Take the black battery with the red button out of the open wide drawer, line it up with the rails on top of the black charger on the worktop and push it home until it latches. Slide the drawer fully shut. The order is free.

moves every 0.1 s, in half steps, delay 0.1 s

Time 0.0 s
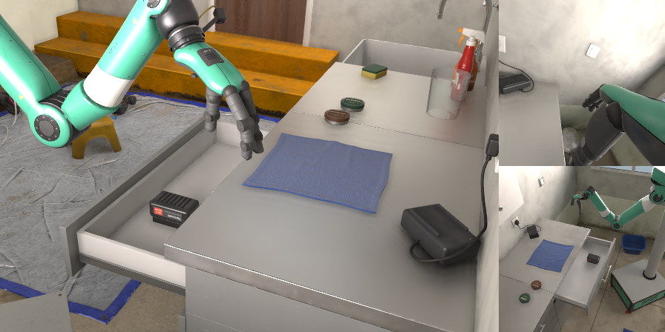C529 R496605469515599498557490419119t521486652i530630654m506630655

hold
Rt509505502i500504498m500501500
Rt546532501i502518492m500511498
Rt571569484i504529484m500528494
Rt561599459i506535476m500542485
Rt513605443i506531473m501544475
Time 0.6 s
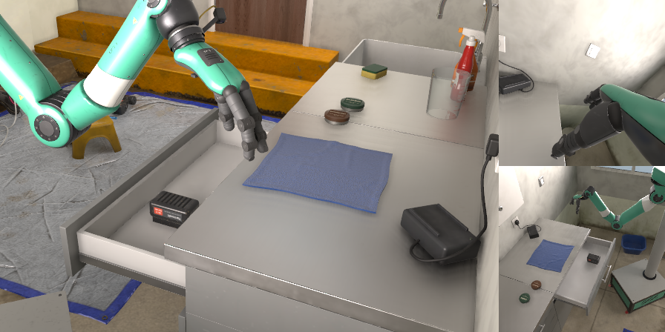C529 R496605469515599498557490419098t583533647i533652643m506651651

Rt479576455i504520481m501524483
Rm500512488
Ri501504495m500506494
Rt493504498
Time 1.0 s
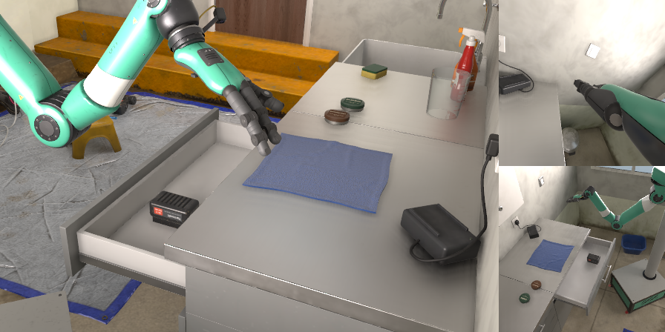C529 R496605469515599498557490419033t577626593i537673625m506686629

R508504500498498500500t498501500
R519510504498494500500i500504495
R538518509496488501500t499500500
R558528513494480501500t500500499
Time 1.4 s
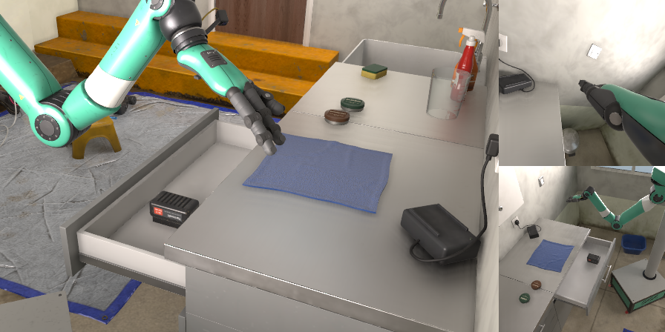C529 R499606470514599497560489421034t574627593i537675623m506689626

R573540520492476502500t499501499
R580550525492472500500
R581556531492470500500i500501498
R580558533491472498500
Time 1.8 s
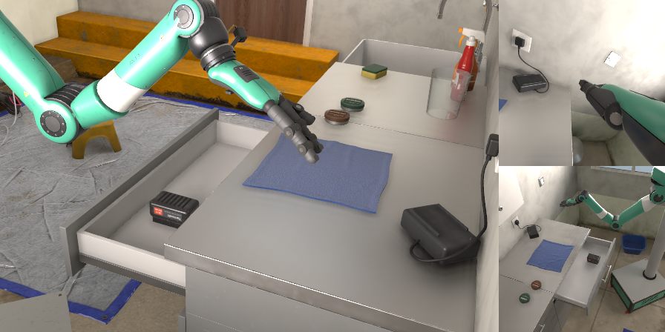C529 R515616474513599494574487435034t573628592i537675623m506689626

R577560538493472495500i500501498
R572564543495472495500i500501498
R568566546495472495500
R564568549495472493500i500502498
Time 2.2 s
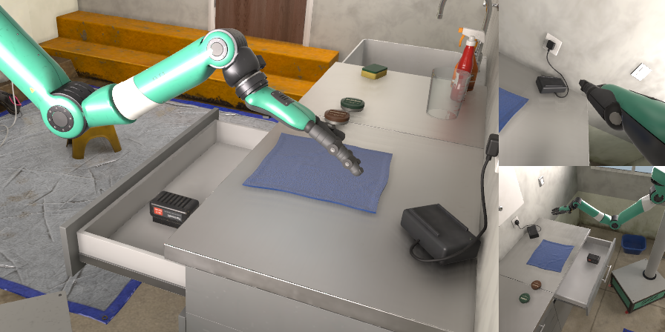C529 R532630483514599492587484453032t573628592i537672626m506689626

R559570552497474493500i501505495
R553574555497476493500
R547570552498478492500i501504496
R536564548498480492500i500504495
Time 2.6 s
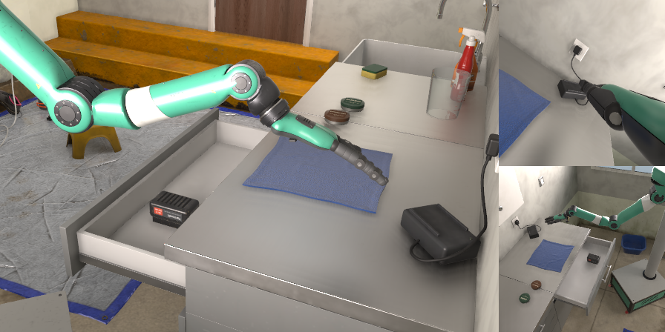C529 R545646494519598492593480471033t573628592i537675623m506689626

R526550538498484492500i500504495
R517536527501490494500i500501498
R509518515501494496500
Ri500499501
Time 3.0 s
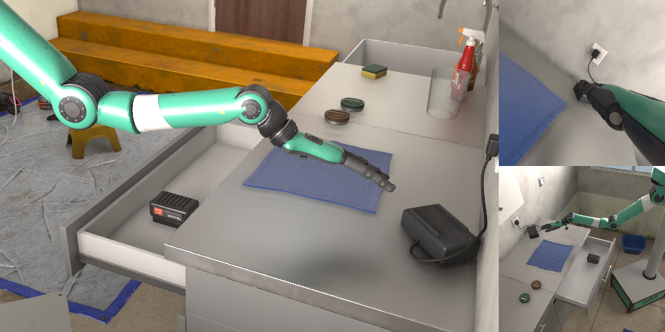C529 R550655501523597493595476481035t573628592i537678619m506689626

R500502502
hold
hold
R504502499
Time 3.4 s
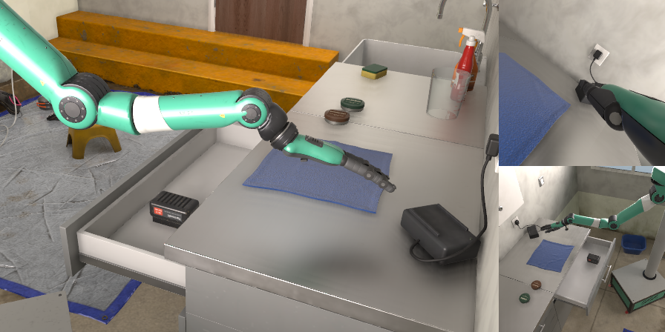C529 R551656502524597494595475481035t573628592i537678619m506689626

R514506499
R526510499500498498500
R538514499501496494500
R542518498501496494500
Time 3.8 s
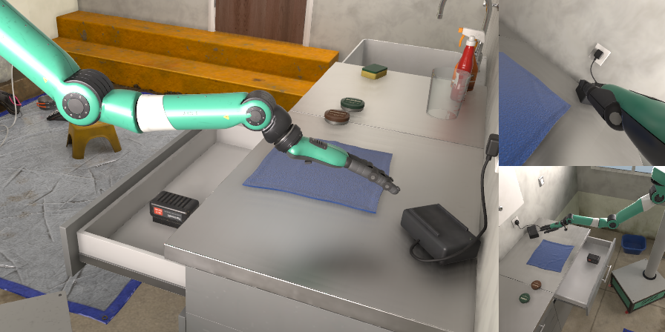C529 R556658502526597494595474483035t573628592i537677619m506689626

R542520498501496496500
R535520499501496496500
R522518498
R514518499
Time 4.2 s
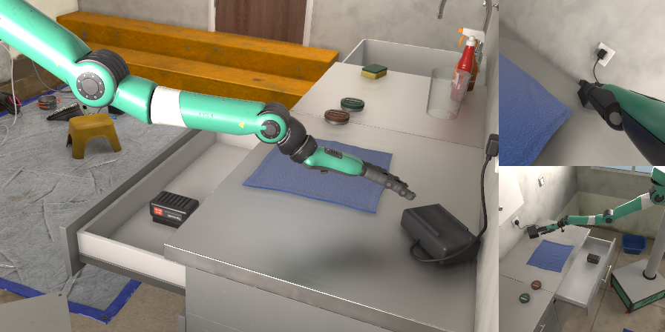C529 R563662501527596495595472485035t573628592i537677619m506689626

R510516500
R504510501
hold
hold
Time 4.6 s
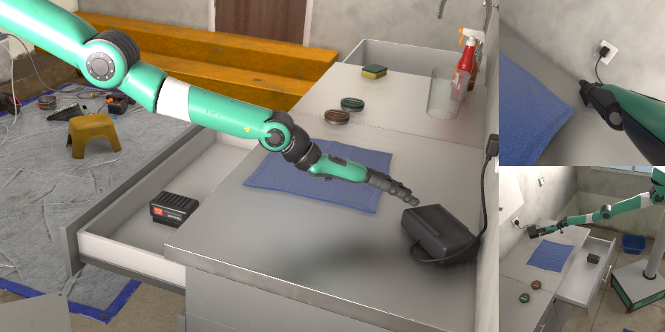C529 R565665501528596496595472485035t573628592i537677619m506689626

hold
R500502500
R498504500
R498504500500500502500
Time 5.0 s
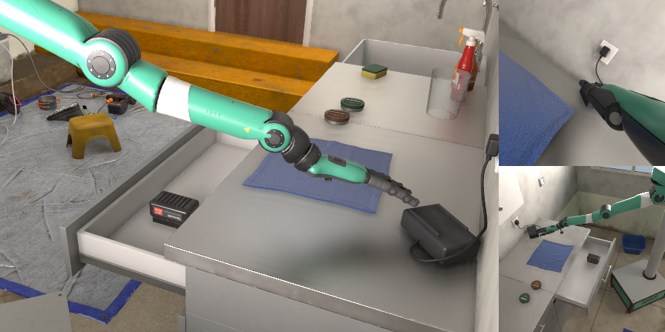C529 R565666501528596496595472485035t573628592i537677619m506689626

R496506501
R498504500
R496508501
R498504500
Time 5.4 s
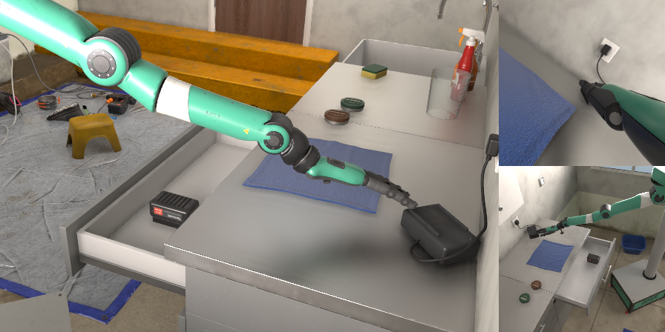C529 R564667501527596496595472485035t573628592i537677619m506690626

R496506499
R496506499500500502500
R496506501
R496508501
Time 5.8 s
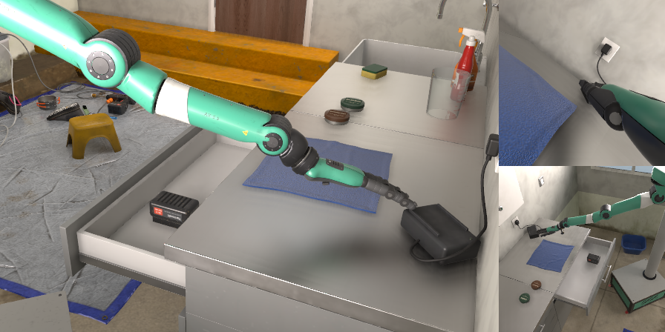C529 R564668501527596496595473485036t573628592i537677619m507691624

R494508501
R494506501m500496504
Rm500496505
R496504501501500504500m500495506
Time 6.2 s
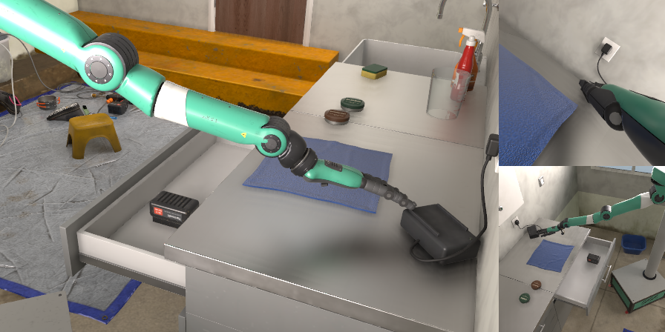C529 R563668501528596496595472485036t573628592i537677619m506692622

hold
Rm500494507
R496508501m499493508
R492512502
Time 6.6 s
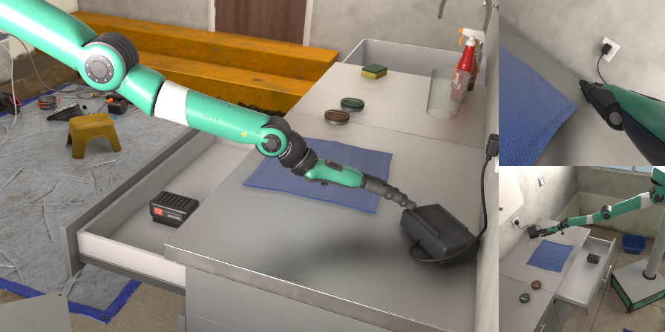C529 R564669501528596495595472485036t573628592i537677619m506692622

R488516502501500506500m500492509
R486520503m500492509
R484520501
R474518503m500490512
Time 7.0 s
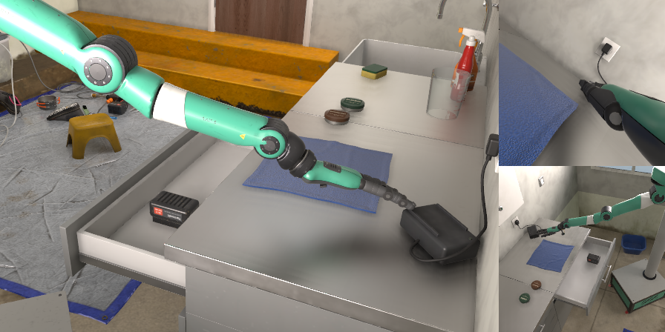C529 R562670502528596495595471485037t573628592i537677619m506694620

R464516503m500489513
R460514504m500488514
R464514503m500487515
R468516502m500486515
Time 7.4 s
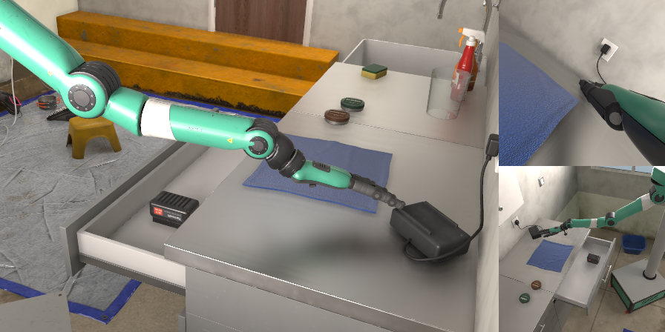C529 R556669502529596495594471485037t573628592i537677619m506694621

R476516503m500486515
R486516501502500510500m500486515
Rm500485516
Rm500484516
Rm500483517
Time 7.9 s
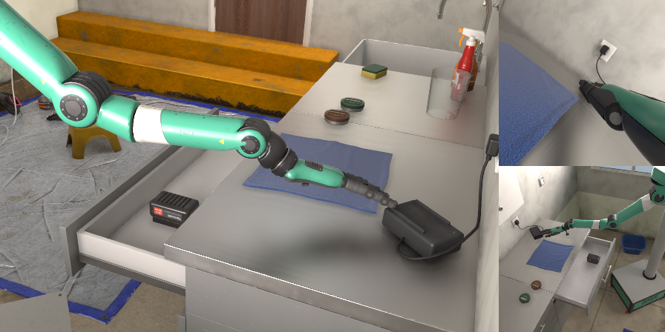C529 R554669502529595495594470486036t573628592i537677619m506692623

R488518500
R479520498m500483516
R468520494m500483516
R458520492m500483516
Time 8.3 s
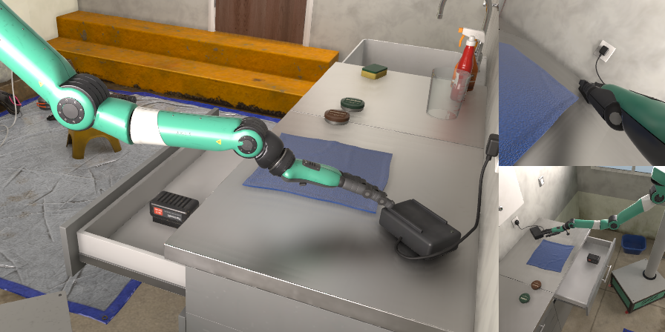C529 R551669502530595495594470486035t573628592i537677619m507690625

R451522491m499484516
R451522489m499484516
R451522491
R450522493m498484516
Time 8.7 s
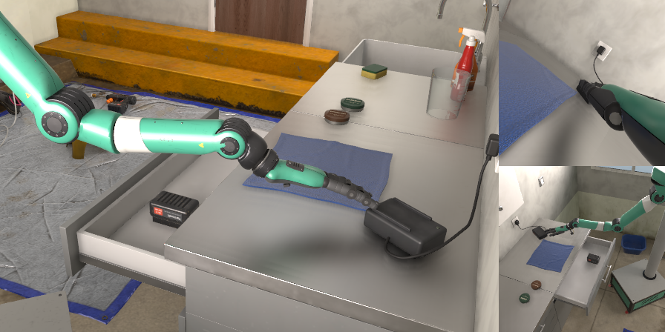C529 R542669500530595495594469486035t573628592i537677619m507690625

R450522495
R451522497m498483516
R449520500
R449520500
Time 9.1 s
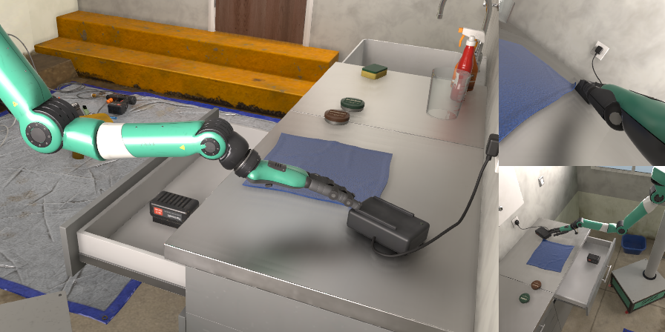C529 R532669499531595494594469486035t573628592i537677619m506689626

R451522501
R452522503
R458522502
R466522503
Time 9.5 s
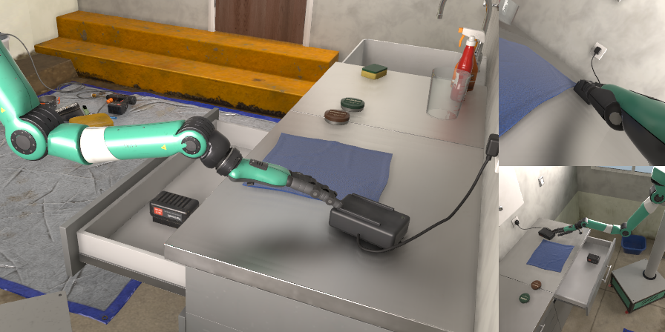C529 R523669500531595494594469486035t573628592i537677619m506689626

R478522502
hold
hold
R492520500
R492508500
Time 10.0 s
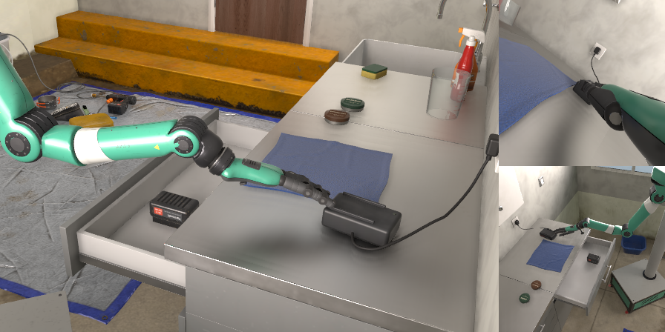C529 R521669500530595494594469486035t573628592i537677619m506690626

R494494499
R494468501
R490442502m500488511
R480424502m500493506
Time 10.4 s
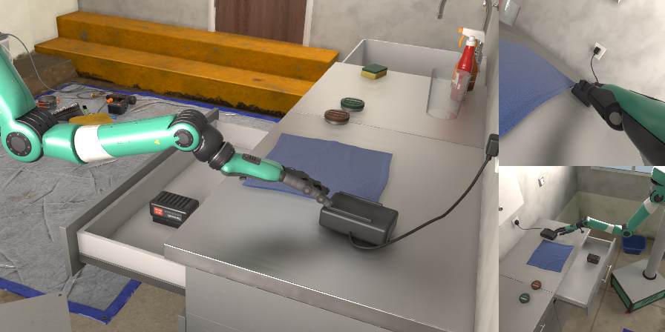C529 R519663500527596495595472485029t573628592i537677619m505677638

R470416504m501507494
R462422505m501514487
R463432507
R471452506m500508492
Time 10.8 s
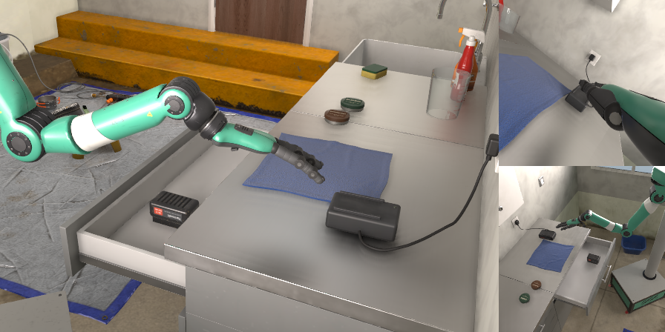C529 R512644501526596496595474485033t573628592i537677619m506686629

R480468504
R490484502
hold
hold
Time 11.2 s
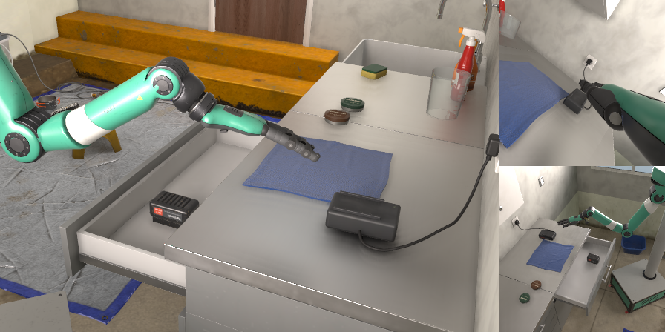C529 R509640502525597496595474485035t573628591i537677619m506690626

hold
Rt513492502i499498502m500498501
Rt534461518i496492506m500493504
Rt530420538i494488508m500482506
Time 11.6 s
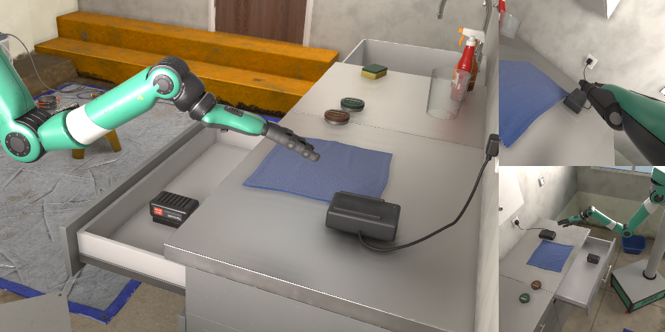C529 R509640502525597496596475485038t580624593i537676621m506688627

Rt493386547i494487507m499478503
Rt437377529i496491505m499481500
Rt422406502
Rt441448488i500498501m500496499
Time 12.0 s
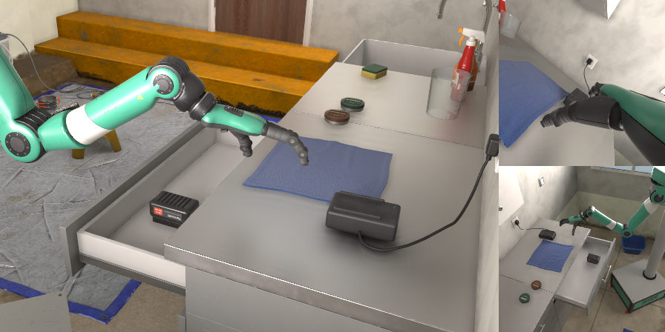C529 R509640502525597496596475485119t565491645i530661630m506662632

Rt473478488i500499500
Rt490492494
Rt498497496
Rt495500498
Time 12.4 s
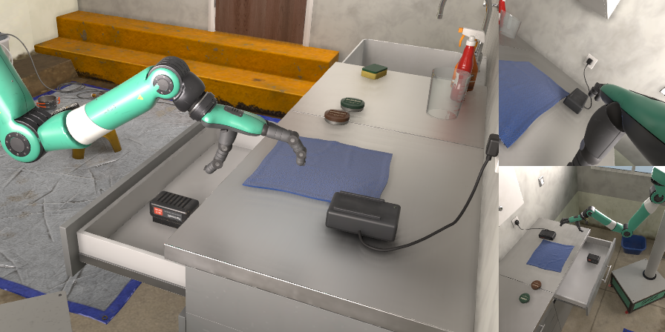C529 R509640502525597496596475485119t522456632i530660631m506660631

R497504505t499500499
R490510514502502502500t500500499
R479522529504504501500t501501500i500499500
R466534545504506501500t500504503i500497502m500498501
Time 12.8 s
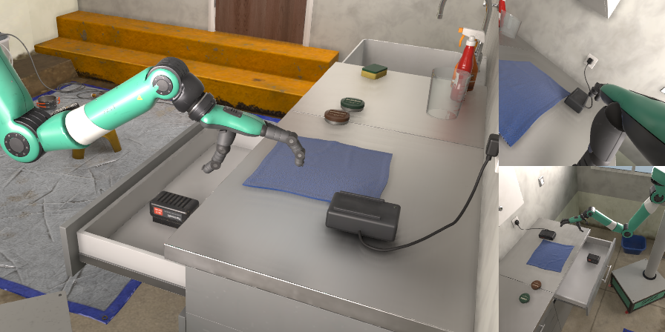C529 R507642504524597497596475484119t521456630i530660631m506660631

R452542558505506503500t500501501i500499501m500499501
R442546566507506505500t500506505i500496503m500497502
R434544568509508504500t500502501i500500501m500499502
R427540567509508502500t500502502i500499501m500499501
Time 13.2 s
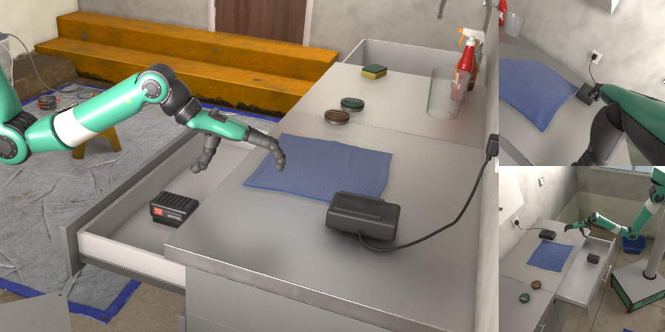C529 R496652518522597500595478478119t521460634i530656633m506658633

R421534564509508502500t500508505i500494504m500496502
R416530561507508503500t500502502i500497504m500496504
R413530556507508503500t500504502i500498501m500498501
R410532550509508502500t500498500i500501500m500500501
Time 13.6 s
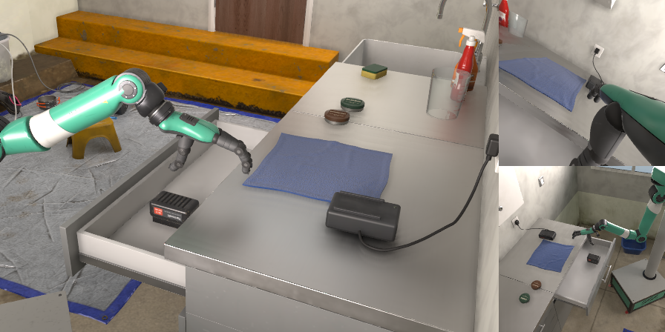C529 R478659532522597504593480470119t521464637i530653636m506655636

R414536541507508503500t500501503i500499500
R425540533504506501500t500505503i500495504m500498502
R441536524504504501500t500498499i500500501m500499502
R460528514504504501500t500500501i500501499m501500500
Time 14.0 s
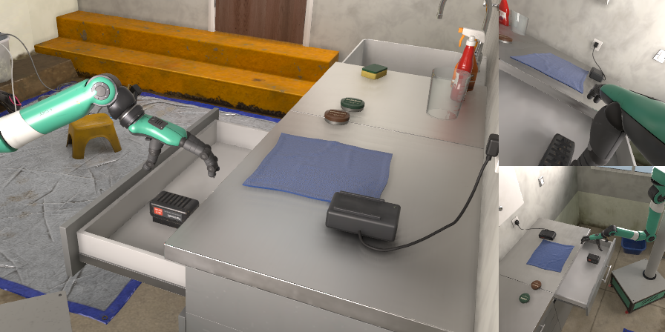C529 R460667541522597507591482464119t521467639i530651638m506654637

R477516507t500508505i500496502m500497501
Rt500499500i500498502m500498502
R500502500t500502501i500498501m500498501
Rt500510505i500493503m500495502
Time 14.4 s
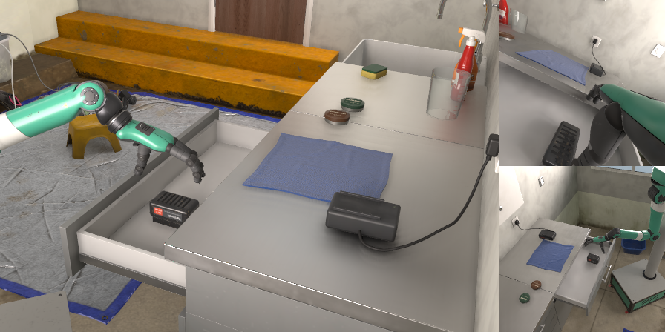C529 R456670542522597508591482462119t521468641i530649639m506652639

Rt500499499i500501500m500500501
R500506502t500502501i500498502m500499501
R503516506t500492496i500505498m500503499
R506536511t500502501i500499500m500499500
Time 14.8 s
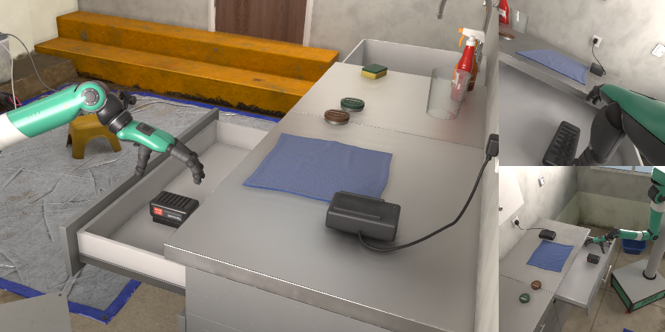C529 R456671543522597508591483462119t521471643i530647641m506650640

R507556515t500496498i500501501m500499502
R507568517500498500500t500502501i500498503m500496504
R507574515i500497503
R504568509t500503502i500494504m500495504
